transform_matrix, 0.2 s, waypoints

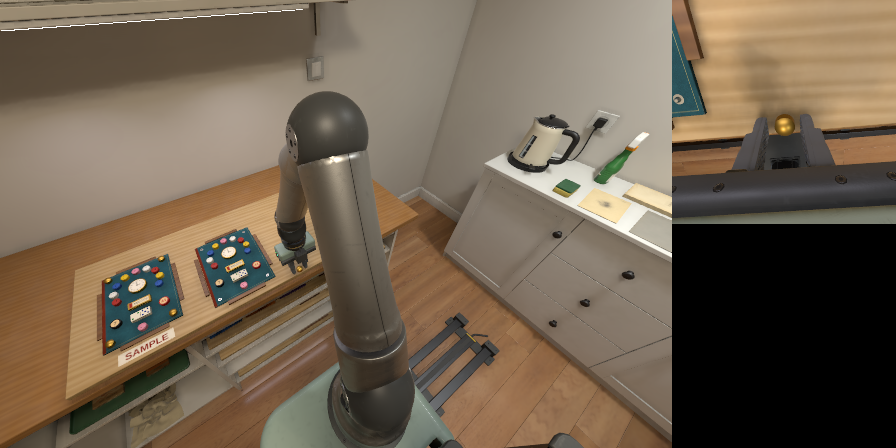R 445 -49 32, -1 1 -100, -1 -100 -1, 31. Base. Camera 0 105 700, 58 -39 -72, -56 -83 0
matrix: 1.000 -0.007 -0.005 0.445 -0.007 -1.000 0.006 -0.049 -0.005 -0.006 -1.000 0.032; gripper: 0.031
base: 0.000 0.000 0.000

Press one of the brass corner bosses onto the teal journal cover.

matrix: 1.000 -0.013 -0.006 0.445 -0.013 -1.000 -0.003 -0.049 -0.006 0.003 -1.000 0.032; gripper: 0.000
